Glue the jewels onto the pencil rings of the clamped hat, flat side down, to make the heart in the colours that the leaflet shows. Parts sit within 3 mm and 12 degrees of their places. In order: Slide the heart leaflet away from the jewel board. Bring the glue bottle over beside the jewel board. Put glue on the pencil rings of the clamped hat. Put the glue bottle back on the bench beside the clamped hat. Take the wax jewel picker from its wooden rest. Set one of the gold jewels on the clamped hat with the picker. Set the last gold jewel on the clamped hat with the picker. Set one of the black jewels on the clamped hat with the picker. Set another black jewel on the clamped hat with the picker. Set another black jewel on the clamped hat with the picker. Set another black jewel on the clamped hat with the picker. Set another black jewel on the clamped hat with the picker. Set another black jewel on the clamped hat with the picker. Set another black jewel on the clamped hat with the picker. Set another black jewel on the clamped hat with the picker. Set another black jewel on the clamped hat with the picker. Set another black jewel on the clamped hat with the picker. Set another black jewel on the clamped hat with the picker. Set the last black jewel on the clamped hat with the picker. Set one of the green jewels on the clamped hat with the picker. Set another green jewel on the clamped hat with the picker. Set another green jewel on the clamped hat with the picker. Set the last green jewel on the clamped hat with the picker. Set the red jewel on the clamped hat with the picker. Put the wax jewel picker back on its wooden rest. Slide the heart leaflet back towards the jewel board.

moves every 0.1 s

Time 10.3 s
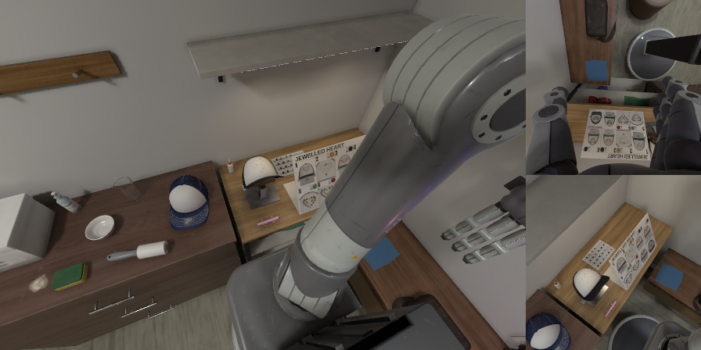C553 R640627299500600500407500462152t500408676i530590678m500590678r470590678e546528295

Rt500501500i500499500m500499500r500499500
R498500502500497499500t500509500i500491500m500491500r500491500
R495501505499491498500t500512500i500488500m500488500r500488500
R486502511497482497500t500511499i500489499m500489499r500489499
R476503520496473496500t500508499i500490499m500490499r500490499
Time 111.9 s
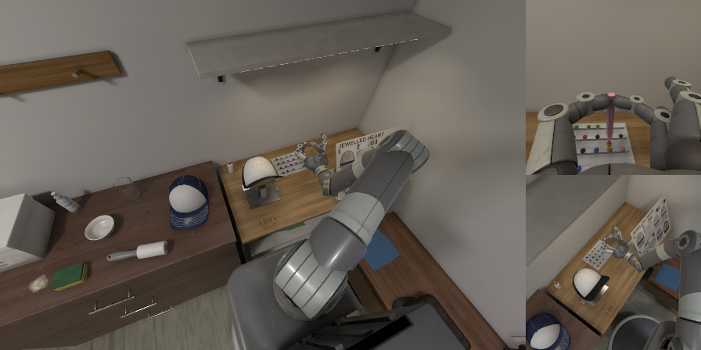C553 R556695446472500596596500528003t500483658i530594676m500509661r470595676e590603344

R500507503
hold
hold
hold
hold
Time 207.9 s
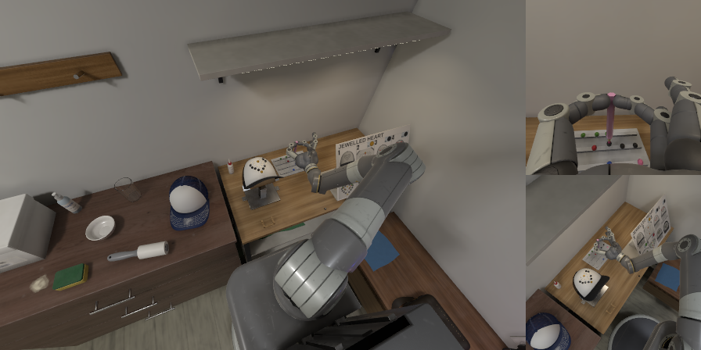C553 R546697451473501596596500527003t500483658i530594676m500509661r470595677e593613342

hold
hold
R492492499500497496500
R482484498499493491500
R468474495497489486500
R457468491496485482500
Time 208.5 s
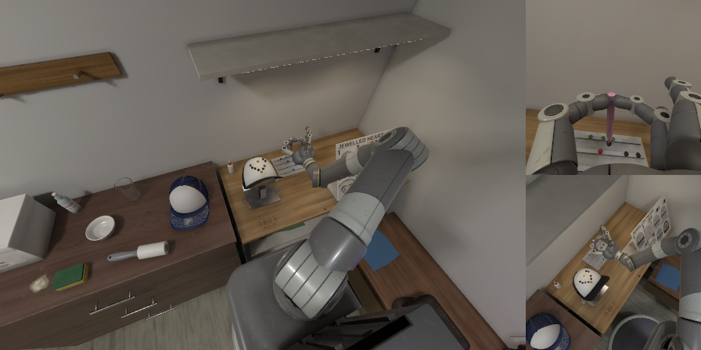C553 R536689449462508592591486539003t500483658i530594676m500509661r470595677e589601344

R452465487496483480500
R452467483495483479500e455432499
R453468479495482479500
R453469476494481479500
R454468472493481481500
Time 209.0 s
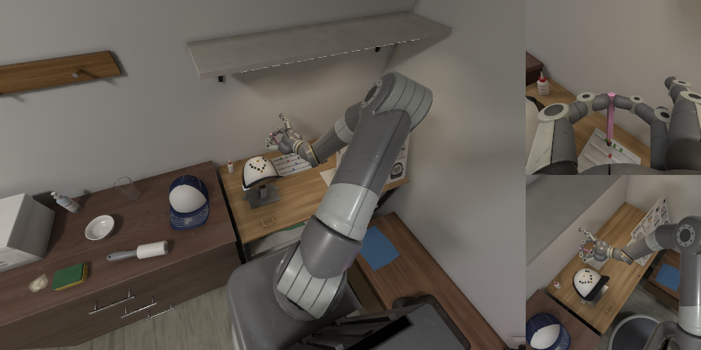C553 R510671438442534574562461568003t500483658i530594676m500509661r470595677e566565341

R455468469493482483500
R457468467492483486500
R458468465491484491500
R461468463491486497500
R463470462491488503500
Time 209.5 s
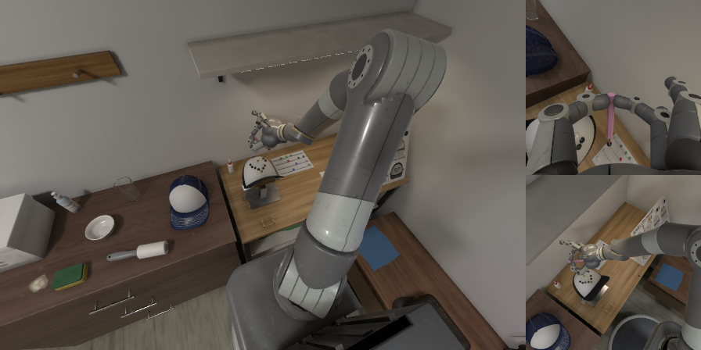C553 R487654418431553549534464587003t500483658i530594676m500509661r470595677e548541325

R464476462493491508500
R467485465494494512500
R474494473495496512500
R483501482497497510500
R491506490499498507500
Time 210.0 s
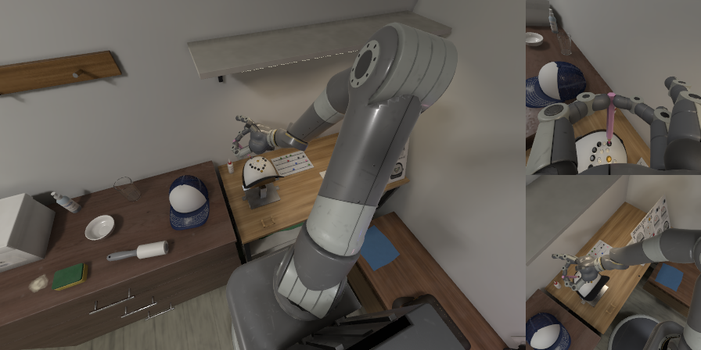C553 R473649403419544539532476592003t500483658i530594676m500509661r470595677e547538321

R497507495499499505500
R500505497
hold
R500500500500500501500
hold
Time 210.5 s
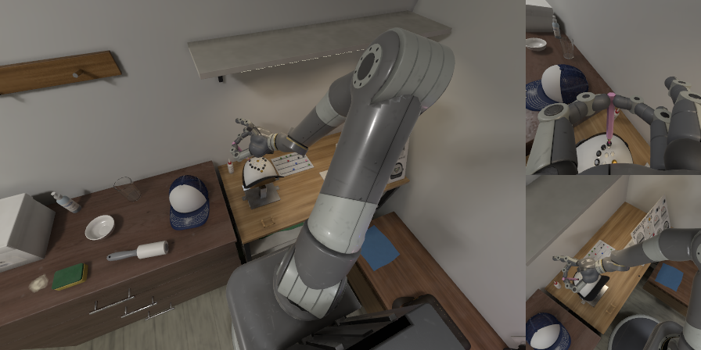C553 R472651402417541539532478592003t500483658i530594676m500509661r470595677e549541324

hold
R500500500
hold
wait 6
R502504500
R505509501
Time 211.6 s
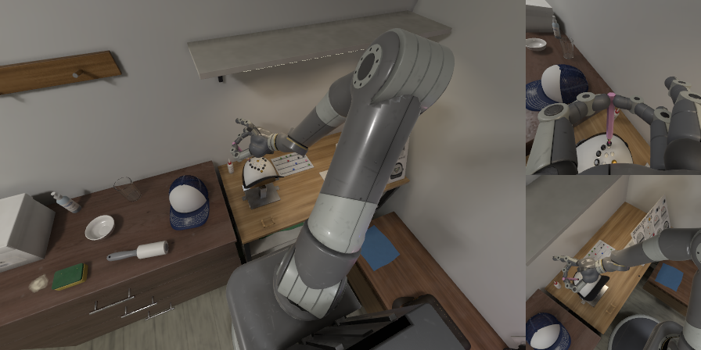C553 R473652402417541539532478592003t500483658i530594676m500509661r470595677e550541325

R505508501
R503505501
hold
hold
R501501500
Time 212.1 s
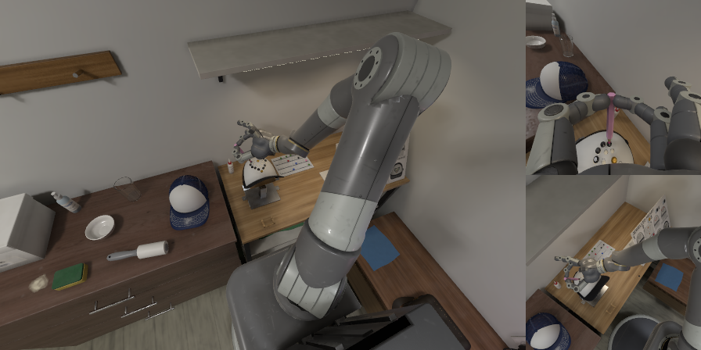C553 R474654403417541538532478592003t500483658i530594676m500509661r470595677e551543326

hold
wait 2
R500498500
R499495501
R501490507499502502500
R506487516498505504500
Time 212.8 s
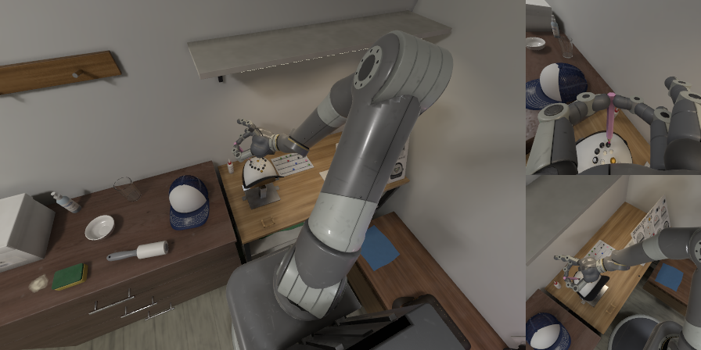C553 R474652404417540539534479592003t500483658i530594676m500509661r470595677e551542325

R517488530497510506500
R528492542496513508500
R538501547496516510500
R544509546497519510500
R546517541498520510500
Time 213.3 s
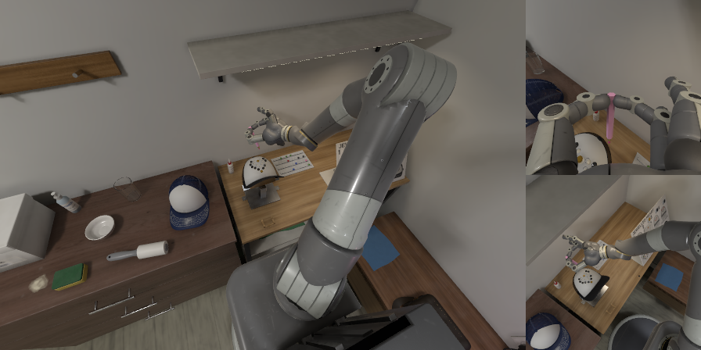C553 R490650426424532557558493581003t500483658i530594676m500509661r470595677e559549330

R547523537499521509500e522527518
R548529532501522507500e521530518
R549533528503522506500e522534518
R550536523504521506500
R550539520505521504500
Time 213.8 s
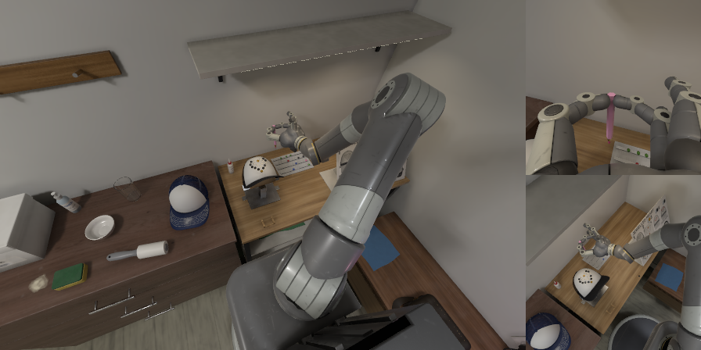C553 R517665444448521583585502553003t500483658i530594676m500509661r470595677e572566339

R550541517507520503500
R549541514508518502500
R548542512509515502500
R546541511509513502500e522559507
R538535508507510501500
